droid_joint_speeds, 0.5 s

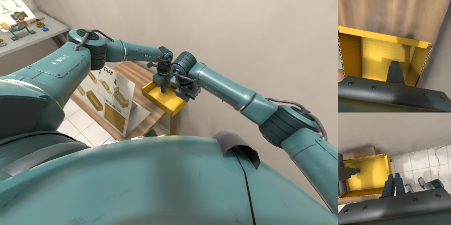R joints 64 -7 -77 73 -134 96 89, 474 97 106, 24 -6 -97, -27 -96 -1, 7. L joints 79 28 -110 57 -84 68 97, 557 246 15, -6 4 -100, 92 -39 -7, 0. Torso joints 398. Base. Head 22 56. Camera 94 26 554, 52 21 -83, 37 -93 0

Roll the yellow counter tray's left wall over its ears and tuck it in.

[0.00, 0.57, -0.03, 0.92, -0.03, 0.01, -0.31, 0.37, 0.08, 0.00, -0.22, -0.06, -0.17, -0.07, 0.07, 1.00, -0.003, 0.000, 0.000, 0.000, 0.00, 0.00]
